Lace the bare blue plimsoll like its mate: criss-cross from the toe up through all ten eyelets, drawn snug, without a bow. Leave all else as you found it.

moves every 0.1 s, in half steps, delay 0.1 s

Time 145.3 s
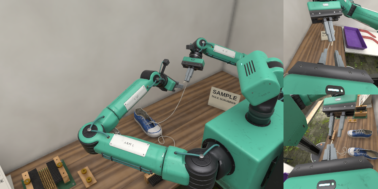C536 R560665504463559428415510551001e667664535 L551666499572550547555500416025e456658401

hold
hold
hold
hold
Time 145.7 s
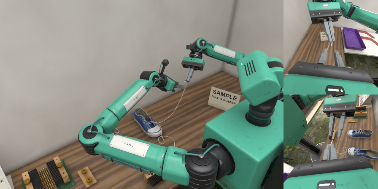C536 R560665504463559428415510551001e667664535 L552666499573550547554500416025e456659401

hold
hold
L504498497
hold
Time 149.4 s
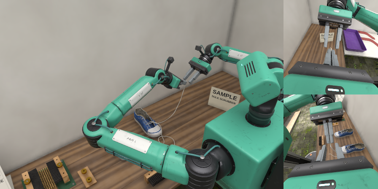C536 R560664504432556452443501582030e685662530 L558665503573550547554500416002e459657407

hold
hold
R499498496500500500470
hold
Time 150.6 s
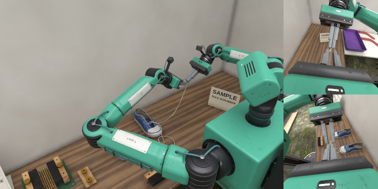C536 R560664504431556454445500583001e687661530 L558665503573550547554500416022e459657407

L483496485
L487496488
hold
hold
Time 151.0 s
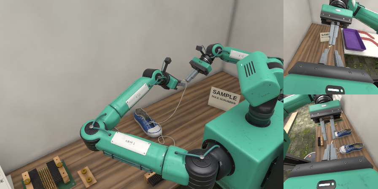C536 R560664504431556454445500583001e687661530 L555665501573550547554500416022e458657404

hold
hold
hold
hold
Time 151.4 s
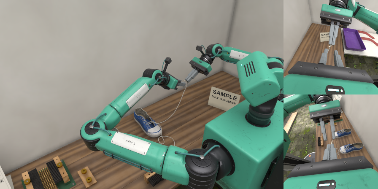C536 R560664504431556454445500583001e687661530 L555665501573550547554500416022e458657404

hold
hold
hold
hold
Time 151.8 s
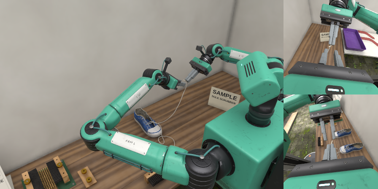C536 R560664504431556454445500583001e687661530 L555665501573550547554500416022e458657404

hold
hold
hold
R500498498503492493500 L488496500500500500504
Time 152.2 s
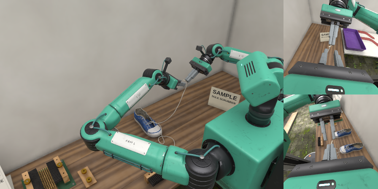C536 R560664504431556454445500583001e687661530 L555665501573550547554500416022e458657404

R500496500507484484500 L478494503
R496494501510478480500 L482496500
R496496499510478478500
R500494498510478478500
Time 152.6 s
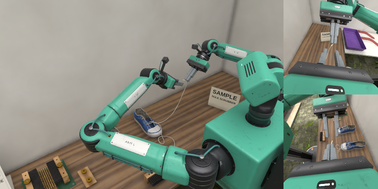C536 R560664505444566449435503576001e680659532 L552665502573550547554500416026e457658403

R502494500512476477500 L502496498502500500500
R500494502512476477500
R498494502510478478500
R498494500510480478500
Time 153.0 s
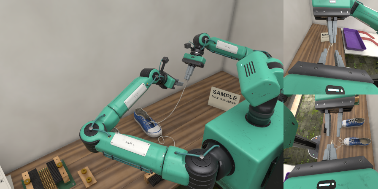C536 R560663506466578447423510563001e667654535 L552664502573549547554500416026e457658403

R500494500508482482500
R502494500504490491500
R502496498502496498500
hold
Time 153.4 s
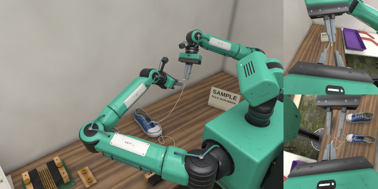C536 R559662506480583447418516556001e658650536 L551664502573549547554500416026e457658403

R502500498
hold
hold
hold
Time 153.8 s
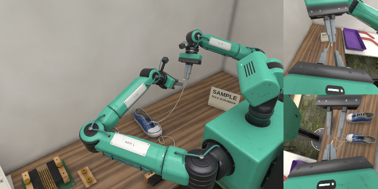C536 R560662506480583447418516555001e657650536 L552664502573549547554500416026e457658403

hold
R502498498
hold
R502498498
hold
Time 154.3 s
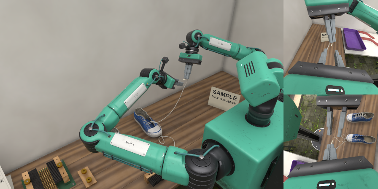C536 R560662506480583447418516555001e657650536 L552664502573549547554500416026e457658403

R502498498
hold
hold
hold
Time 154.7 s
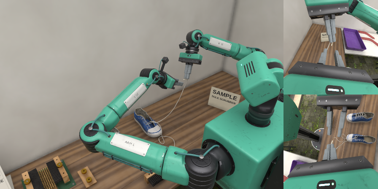C536 R560662506480583447418516555001e658650536 L552664502573549547554500416026e457658403

hold
L511496506500500500497
L523494514500500500494
L528494515
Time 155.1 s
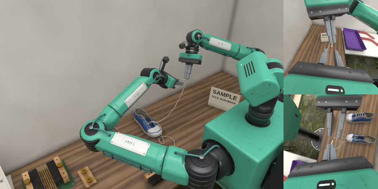C536 R560662506480583447418516555001e658650536 L553664503573549547554500416020e458658404

L525494513
L516496507
L504498501
hold
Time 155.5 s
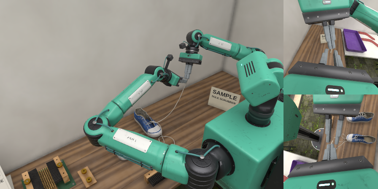C536 R560662507480583447418516555001e658650536 L557663506573549547554500416020e460656409

L499498496500500500480
hold
L502498498
hold
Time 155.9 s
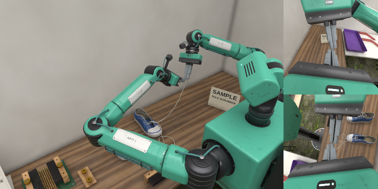C536 R560662506480583447418516555000e658650536 L557663506573550547554500416002e460656409

hold
hold
hold
hold
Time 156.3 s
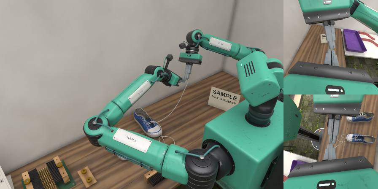C536 R560662507480583447418516555000e658650536 L557663506573550547554500416002e460656409

hold
hold
hold
hold
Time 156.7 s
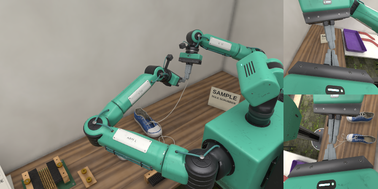C536 R560662507480583447418516555000e658650536 L557663506573550547554500416002e460656409

hold
hold
R500498498500500500530
hold
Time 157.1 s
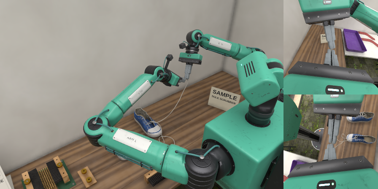C536 R560662507481583447418516555000e658650536 L557663506573550547554500416002e460656409

R499498496
hold
R497498496499504504500
R500498498494510511500
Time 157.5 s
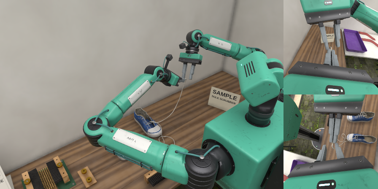C536 R560662506481583447418516555029e658650536 L557663506573549548555500416002e460656408

R500500498492516518500
R500500500488518523500
R502498500487520525500
R502498500487520525500
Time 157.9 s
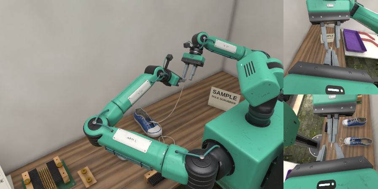C536 R560663507464575445423510564030e665654536 L557663506573549547554500416002e460656409

R502500500488520523500
R502500502488520523500
R502500502486520523500e556524484
R504500501486518523500
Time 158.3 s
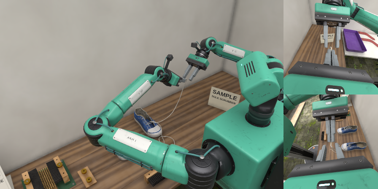C536 R560663507443561446433503574030e678660533 L557663506573550547554500416002e460656409

R504498499488518523500
R502498500490518520500
R502498500491514516500
hold
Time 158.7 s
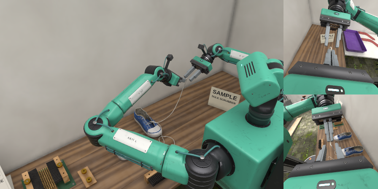C536 R561663508427546450444500583030e689665529 L557663506573550547554500416002e460657409

hold
hold
hold
hold
R490500490499500504494
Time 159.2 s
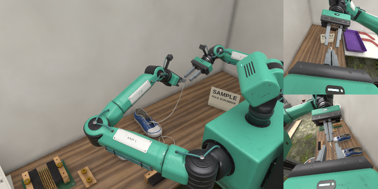C536 R561663508425544450445500583030e691666528 L557663506573550547554500416002e460657409

R483502485495500507470
R487502488
hold
hold
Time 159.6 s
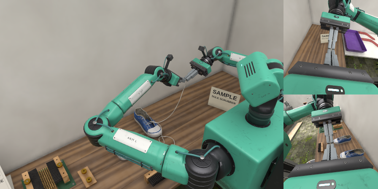C536 R559663506424541450445500583002e690667528 L557663506573550547554500416002e460657409

hold
hold
hold
L497498496500500500513
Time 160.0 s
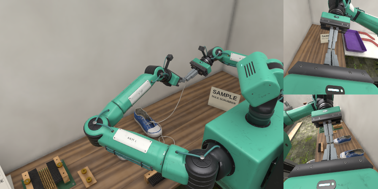C536 R559663506424541450445500583002e690667528 L557663506573550547554500416002e460657409

L494496493500500500520
R499498496 L485494487
L480492484
L487494486
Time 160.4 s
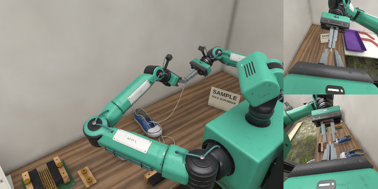C536 R559663506424541450445500583002e690667528 L556663505573550547554500416022e459657407

hold
hold
hold
L507500503
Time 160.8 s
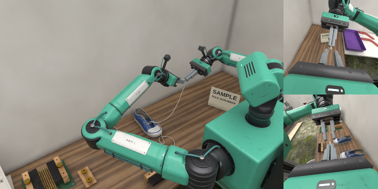C536 R559663506424541450445500583002e690667528 L554662503573550547554500416022e458657406

L511502506
L516502507
L516502507
hold
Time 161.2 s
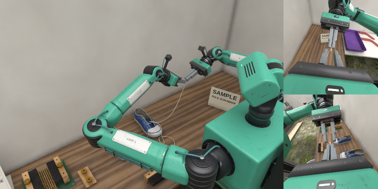C536 R559663506424541450445500583002e690667528 L556663505573550547554500416022e460657408

hold
L499498496502500500478
hold
hold
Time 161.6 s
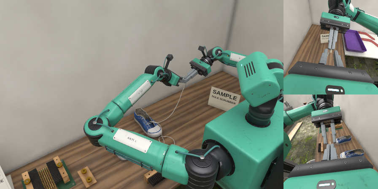C536 R559663506424541450445500583002e690667528 L557663506573549547554500416012e460657409

hold
hold
hold
hold
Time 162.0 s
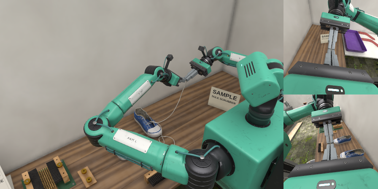C536 R559663506424541450445500583002e690667528 L557663506573549547554500416002e460657409

hold
hold
L499498496
hold
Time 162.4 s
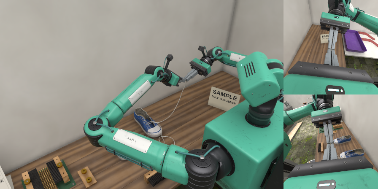C536 R559663506424541450445500583002e690667528 L557663506573549547554500416002e460657409

hold
hold
R499498496500500500510
hold
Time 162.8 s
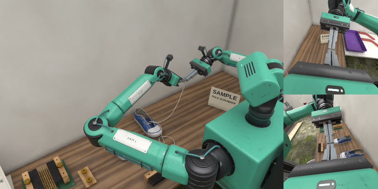C536 R559663506424541450445500583002e690667528 L557663506573549547554500416002e460657409

hold
hold
R502498498
R504498499
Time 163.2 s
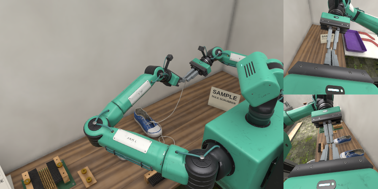C536 R559663506424541449445500583012e690667528 L557663506573549547554500416002e460657409

R504498501500500500488
hold
hold
hold
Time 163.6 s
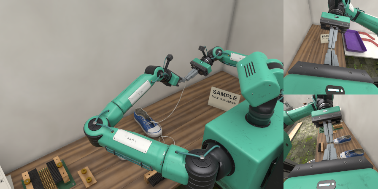C536 R559663507424541449445500583001e690667528 L557663506573549547554500416002e460657409

hold
hold
hold
hold
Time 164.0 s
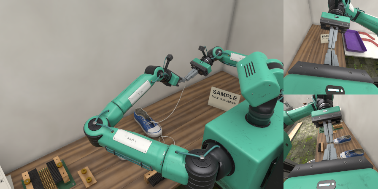C536 R559663507424541449445500583001e690667528 L557663506573549547554500416002e460657409

R499498496500500500511
R499498494
R499498494500500500495
R499498496
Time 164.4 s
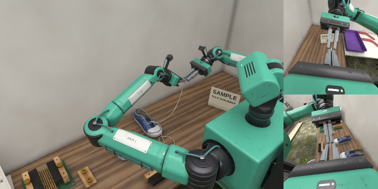C536 R559663506424540449445501583012e690667528 L557663506573549547554500416002e460657409

hold
hold
hold
hold
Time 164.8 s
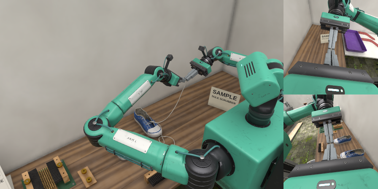C536 R559663506424540449445501583001e690667528 L557663506573549547554500416002e460657409

hold
L497498495500500500513
L492496491500500500520
L485494487
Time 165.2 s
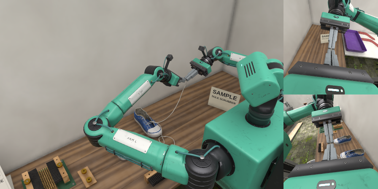C536 R559663506424540449445501583001e690667528 L557663505573549547554500416005e460657408

L481492486
L487494488
hold
hold
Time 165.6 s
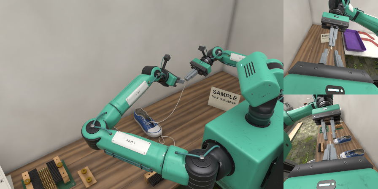C536 R559663506424540449445501583001e690667528 L554662503573549547554500416022e458657406

hold
hold
L499498496
hold
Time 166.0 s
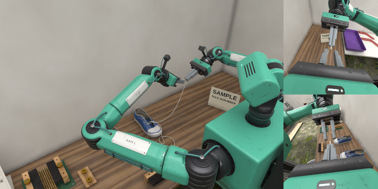C536 R559663506424540449445501583001e690667528 L554662503573549547554500416022e458658406

hold
hold
hold
hold
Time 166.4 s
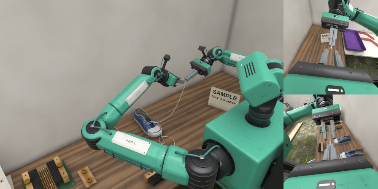C536 R559663506424540449445501583001e690667528 L554662503573549547554500416022e458658406

hold
R501524506506502499500 L482514500498500502500
R505552515511502496500 L460532502497500505500e493510487
R509578523517504492500 L440550506495500507500
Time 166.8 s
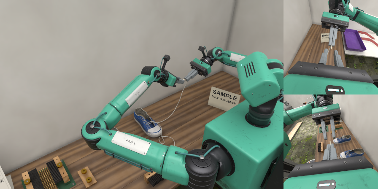C536 R559665507424542450445499584001e690668528 L552664504573550547554500416022e458658405

R510596531520504490500 L426564509494500509500
R511606534520504490500 L418572509492500510500
R512606536522506489500e511510494 L416570509492500510500
R511604534522506489500e507510494 L418568509494500511500
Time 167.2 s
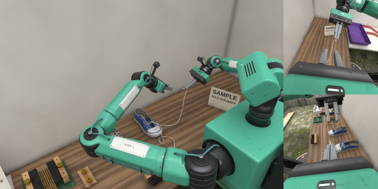C536 R561685514426552459447491584001e694671526 L537677506569557544554500416022e456663400

R509604535522506489500e502512498 L418570509494500511500
R498606531524506489500 L418570509494500511500
R484604530526506488500 L418570509492498512500
R462596522526506488500 L421572512492498512500
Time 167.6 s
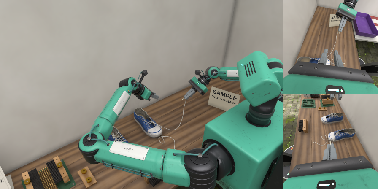C536 R563709522429564472450481584001e694674525 L519693509565564541554500416022e455669397

R444588518528506486500 L428578515492500512496
R426572509528508486500 L443586520492500512500
R413558502526508488500 L463590526492500512493
R405550497526506488500 L485596534493500514500e526524548
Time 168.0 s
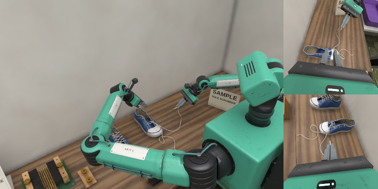C536 R551729526435575489451469581001e680679530 L503710513559572537554500416018e457673400

R405546497524506489500 L502596538493498514496e530520555
R416542497523506491500 L514596538493498514500
R426540497521506492500 L518590537494500511494
R440530498519506492500 L517570531496500509500
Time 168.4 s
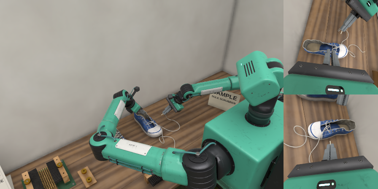C536 R531741526441580505451459577001e656685533 L502732521552579532554499416006e463679410

R459524498515504495500 L512550520497498507500
R477512499 L508526509499498504500
R493502497502502500500
hold
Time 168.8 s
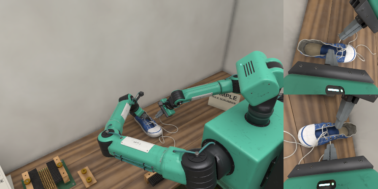C536 R521747526444582515451453573001e643688532 L505745526548582530554500416000e468683417

hold
hold
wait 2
R502496500 L502496500
R502496502
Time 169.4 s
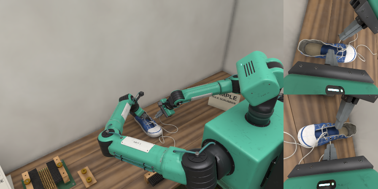C536 R521746526445582516451453574001e643689532 L505744526547583531554500416000e468683417

hold
hold
hold
R496498499507504492500
R491498498509506486500
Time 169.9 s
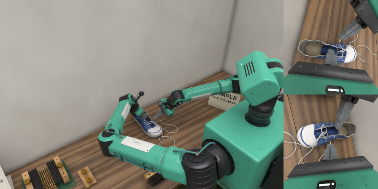C536 R522746527445582516451453574001e643688532 L505744526547583531554500416000e468683417

R489500496506504489500
R491504496503502495500
R493504495
R495504497
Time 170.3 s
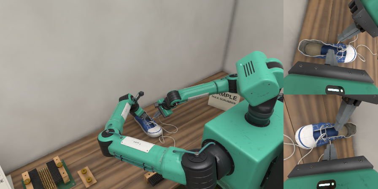C536 R519747527451585521450453573001e637687532 L505744526547583531554500416000e468683417

R495504497
R493504497
R491504496
R491506496
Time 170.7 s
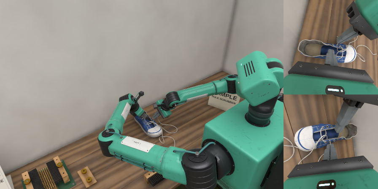C536 R518748527451585521450453573001e635688531 L505744526547583531554500416000e468683417

R493506497
R495504497
hold
hold
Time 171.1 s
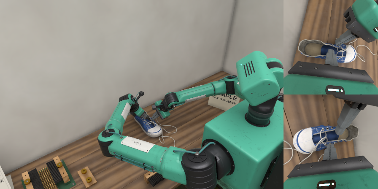C536 R516750526451585521450453573001e633689531 L505744526547583531554500416000e468683417

L502498500
hold
hold
hold
